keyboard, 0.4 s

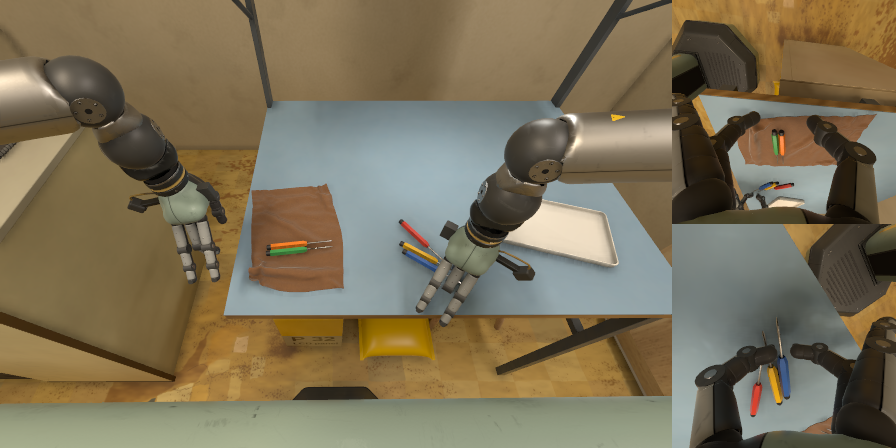R 231 556 260, -3 100 -5, -58 -5 -81, 13, tips 0 -16 129, 23 98 133, 0 14 131, -23 102 129. L -235 504 331, 18 98 0, -3 0 100, 54, tips 0 36 145, 23 -101 131, 0 -36 147, -23 -102 129. Base. Camera 575, 0 82 57, 100 0 0

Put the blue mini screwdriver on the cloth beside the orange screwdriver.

R> d2 f7 q1 index 0 -1 1
